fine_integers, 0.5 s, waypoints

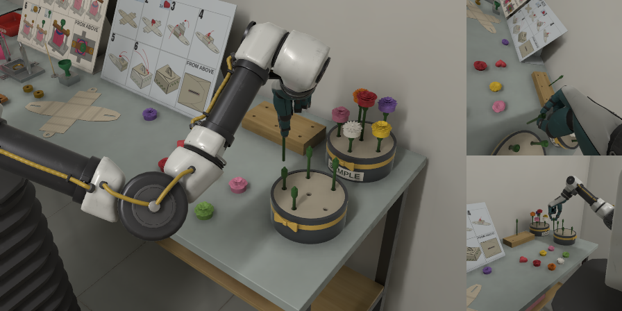R 516 -445 164, 0 0 -100, 77 64 0, 0, tips 15 37 124, 16 60 125, 7 44 65, -10 42 58, -21 41 52. Base. Camera -171 -877 725, 61 50 -61, 60 -80 -5
51607,-44479,16393,13294,28433,-29,0,1524,3743,12396,1585,6026,12493,684,4442,6497,-969,4155,5761,-2147,4098,5242,0,0,0

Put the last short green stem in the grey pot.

46618,-57175,15817,13305,28453,-16,48,1564,4322,12271,1641,5490,12364,674,4435,6516,-974,4164,5729,-2113,4104,5246,-5,-2,0
